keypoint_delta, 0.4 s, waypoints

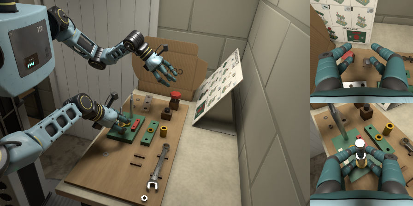R -86 514 679, 55 64 54, 70 1 -72, 17, tips 19 -17 131, 19 16 131, -19 18 131, -19 -18 131. L 99 399 856, 75 64 -14, -18 0 -98, 42, tips 19 29 131, 19 -29 131, -19 -29 131, -19 29 131. Base. Camera 1443, 4 52 85, 100 -7 0

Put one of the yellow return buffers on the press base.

R500500500484501517516501484t500489500i500512500m500491494r500509493 L500500500499500495501500504t500500500i500501500m500501500r500501500 B500500500
